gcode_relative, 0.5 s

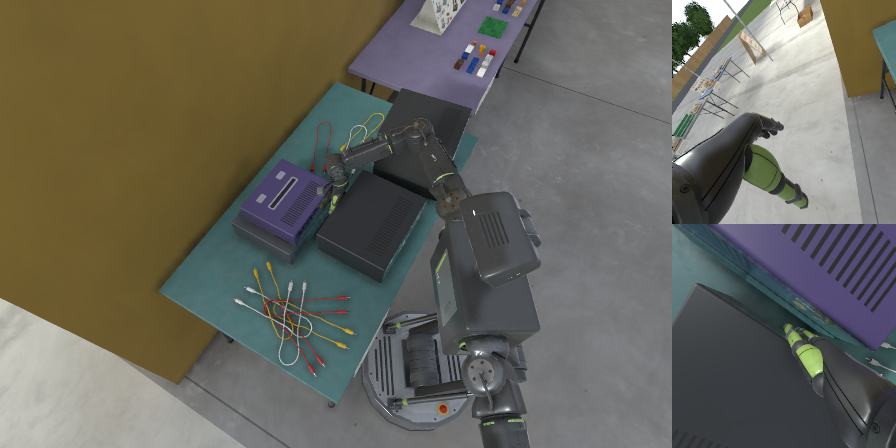R 319 -433 101, -63 44 -64, 52 -37 -77, 29, tips 55 104 74, 27 144 97, 4 153 102, -17 145 98, -40 121 88. L 390 542 439, 0 0 -100, -100 0 0, 96, tips 15 12 123, 21 -106 124, 4 -106 125, -13 -107 122, -28 -104 102. Base. Camera 379 384 1391, 0 -51 -86, -100 0 0

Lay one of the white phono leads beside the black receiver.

T1 G91 G1 X-9.7 Y5.3 Z6.4 A1.0 B1.2 C-0.6 S29.4
T1 M100 (thumb) -0.9 0.1 0.0
T2 G91 G1 X1.2 Y-1.8 Z0.9 A0.1 B0.1 C0.0 S96.0
M100 (base) 0.3 -0.1 0.1
